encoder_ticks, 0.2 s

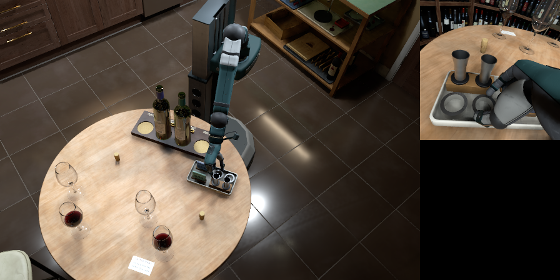R joints 74 43 91 1 41, 280 -656 33, 44 -12 -89, -27 -96 0, 20, tips 16 22 124, 15 71 125, 6 43 74. Torso joints 677. Base. Camera 569 -1448 1451, -23 53 -81, 89 45 4
2893,2537,3087,2062,2509,20,16,22,124,15,71,125,6,43,74,677,0,0,2048

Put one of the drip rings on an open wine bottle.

2893,2537,3087,2062,2509,15,15,26,124,15,68,125,6,44,75,677,0,0,2048
